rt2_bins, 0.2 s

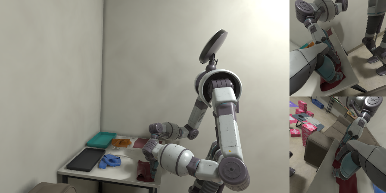R 379 84 37, 0 2 -100, 1 100 2, 35, tips 21 30 153, 30 86 154, 6 84 154. L 368 220 38, 0 -4 -100, -6 100 -4, 35, tips 21 -30 153, 30 -86 154, 6 -84 154. Base. Camera 266 1400 704, 16 -98 -14, -98 -17 6

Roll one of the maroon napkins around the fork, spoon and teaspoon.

0 128 128 128 128 128 128 171 128 128 128 128 128 128 128 129 129 128 128 128 128 128 128 170 128 128 128 128 128 128 128 126 128 128 128 128
